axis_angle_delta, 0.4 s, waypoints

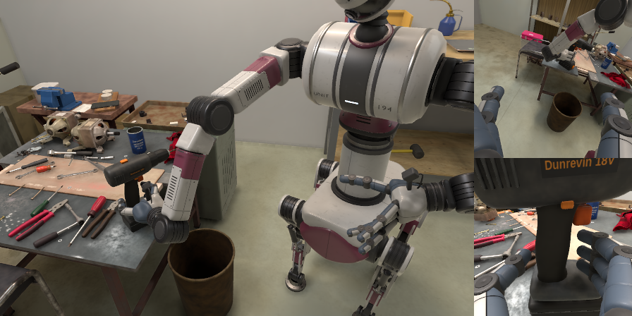R 648 -504 695, -19 -98 -10, -98 19 1, 61, tips 0 -39 145, 23 40 147, 0 40 147, -23 40 147. L 476 103 845, 45 -86 -23, -85 -49 21, 126, tips 0 76 145, 23 -102 129, 0 -74 147, -23 -102 129. Camera 1054 256 1319, -65 -54 -53, -62 79 -4

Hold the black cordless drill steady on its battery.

right position: -0.1 -0.3 -0.1; rotation: 0.63 -0.02 0.78 0.1; gripper: 5.3; thumb: 0.0 0.6 0.0; index: 0.0 -0.7 0.1; middle: 0.0 -0.7 0.1; ring: 0.0 -0.7 0.1
left position: 0.0 0.0 0.0; thumb: 0.0 0.0 0.0; index: 0.0 -0.1 0.0; ring: 0.0 -0.1 0.0
